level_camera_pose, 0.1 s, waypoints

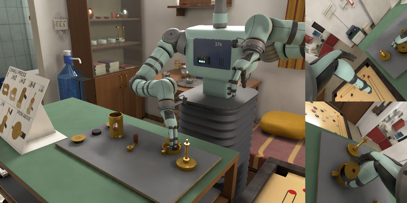R 65 441 835, 0 100 -1, 6 -1 -100, 51, tips 13 7 105, 20 71 105, 5 71 105. L 261 218 749, 0 100 0, 64 0 77, 81, tips 13 10 103, 20 -89 104, 5 -89 105. Base. Camera 494, 0 32 95, 100 1 0
R516610459500600499506499400051t500500500i500500500m500500500 L565554437500600500564500577081t500500500i500500500m500500500 B500500500

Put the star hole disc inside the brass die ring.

R517611459500600498506498400049t500502500i500499500
